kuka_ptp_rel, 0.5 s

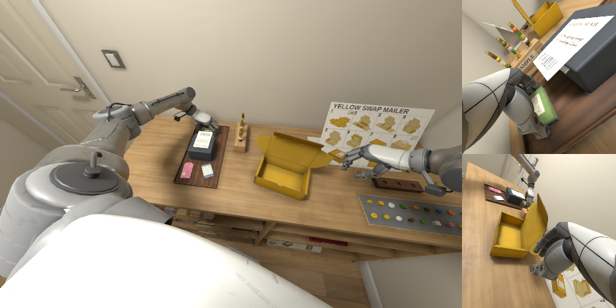R joints 48 76 -54 124 89 -41 -11, 566 -223 203, 6 13 -99, 42 90 14, 26, tips 15 30 134, 25 72 136, 7 72 136, -11 72 131. L joints 41 58 -44 63 111 -64 -86, 660 458 19, 12 0 -99, -21 98 -3, 84, tips 10 0 133, 25 -101 135, 6 -101 135, -11 -101 131. Torso joints 834. Base. Head 26 52. Camera 123 34 666, 55 27 -79, 44 -90 0

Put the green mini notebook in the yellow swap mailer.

R: PTP_REL {A1 -0.10, A2 0.02, A3 -0.03, A4 0.04, A5 -0.09, A6 0.09, A7 -0.01}
R: GRIP(25.8)
L: PTP_REL {A1 1.92, A2 7.02, A3 1.62, A4 9.90, A5 0.97, A6 -2.39, A7 8.24}
L: GRIP(69.7)
SET_torso({t1 0.8})
